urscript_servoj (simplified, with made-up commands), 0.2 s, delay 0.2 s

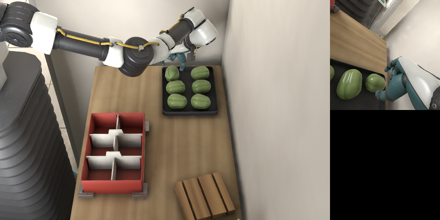R joints 12 64 59 103 -95 -107, 330 -572 77, 11 6 -99, 19 98 8, 40, tips 15 9 125, 15 84 126, 6 43 74, -10 40 66, -22 39 60. Torso joints 426. Base. Camera -849 -698 1140, 66 9 -74, 13 -99 0
servoj([0.2177, 1.1191, 1.0266, 1.7944, -1.6573, -1.8720])
rq_move(150)
set_thumb([0.015, 0.009, 0.125])
set_index([0.015, 0.084, 0.126])
set_middle([0.006, 0.043, 0.074])
set_ring([-0.010, 0.040, 0.066])
set_little([-0.022, 0.039, 0.060])
set_torso([0.426])
set_base([0.000, 0.000, 0.0000])

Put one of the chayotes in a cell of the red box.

servoj([0.2900, 1.0325, 0.9147, 1.6775, -1.6739, -1.9490])
rq_move(148)
set_middle([0.006, 0.044, 0.074])
set_little([-0.021, 0.039, 0.060])
set_base([0.000, 0.000, 0.0002])
